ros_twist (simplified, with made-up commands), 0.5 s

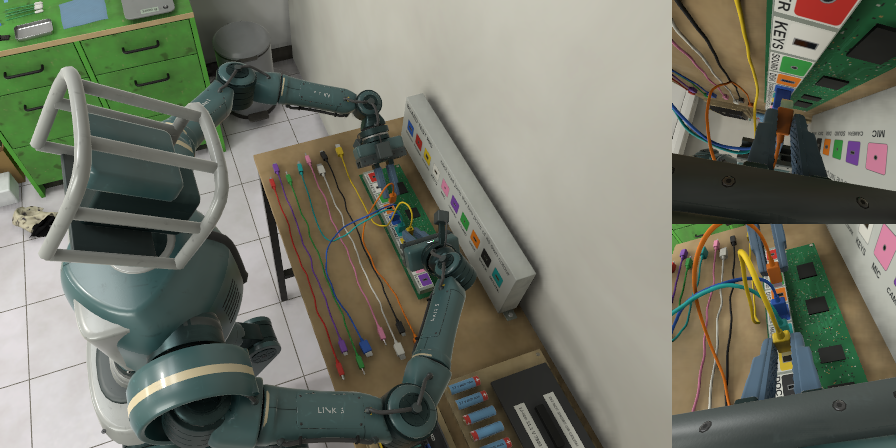R 537 78 74, 0 82 -57, 100 0 1, 15. L 538 204 73, 0 -82 -57, 100 0 0, 15. Base. Camera 155 -513 1112, 19 53 -82, 94 -33 0

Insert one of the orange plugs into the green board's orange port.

right_twist: {linear: {x: -0.005, y: 0.001, z: -0.032}, angular: {x: 0.01, y: 0.00, z: 0.00}}
right_gripper: {position: 0.000}
left_twist: {linear: {x: -0.006, y: 0.002, z: -0.037}, angular: {x: -0.02, y: 0.01, z: 0.00}}
left_gripper: {position: 0.000}
cmd_vel: {linear: {x: 0.000, y: 0.000}, angular: {z: 0.000}}
